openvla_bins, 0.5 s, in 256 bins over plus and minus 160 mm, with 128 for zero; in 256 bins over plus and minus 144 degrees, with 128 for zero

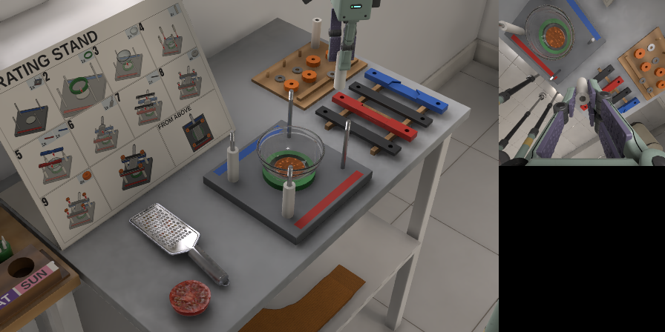R 161 -189 1175, 0 72 69, -10 -69 72, 17. Base. Camera 882, 0 -73 -68

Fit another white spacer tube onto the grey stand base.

136 169 99 128 128 128 0 128 128 128
